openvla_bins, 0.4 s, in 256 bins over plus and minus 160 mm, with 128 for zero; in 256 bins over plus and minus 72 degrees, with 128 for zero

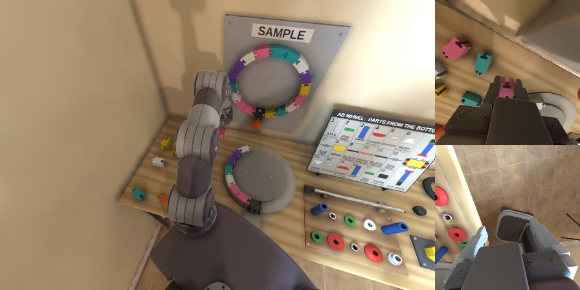R 458 487 462, 0 58 81, -25 79 -56, 94. L 27 -96 911, 0 58 81, 100 0 0, 32. Base. Head 40 54. Camera 1495, 0 -59 -81

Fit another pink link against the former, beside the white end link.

128 128 128 128 128 128 255 154 152 107 128 99 87 0 128 128 128 128 128
